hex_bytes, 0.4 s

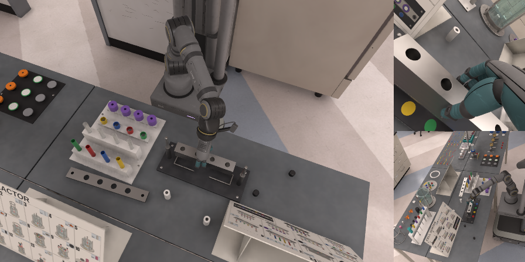R 45 890 406, 7 98 17, -37 18 -91, 30, tips 12 16 107, 20 59 105, 2 59 105. Base. Camera 990, 2 86 50, 100 -2 0

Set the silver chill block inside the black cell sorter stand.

81988187182E8107F9D0C800800800800800800800800800800800800
